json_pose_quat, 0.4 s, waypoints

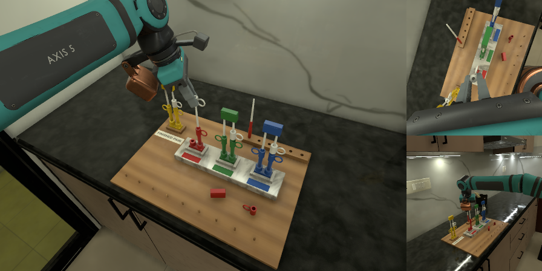R 726 -235 234, 9 -34 -94, -97 -25 0, 14. Camera 286 -381 587, 66 19 -72, 22 -97 -6
{"arm": {"position": [0.726, -0.235, 0.234], "rotation": [0.109, 0.777, -0.604, 0.140], "gripper": 0.014}}

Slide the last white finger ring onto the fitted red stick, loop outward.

{"arm": {"position": [0.726, -0.236, 0.173], "rotation": [0.108, 0.777, -0.604, 0.140], "gripper": 0.000}}
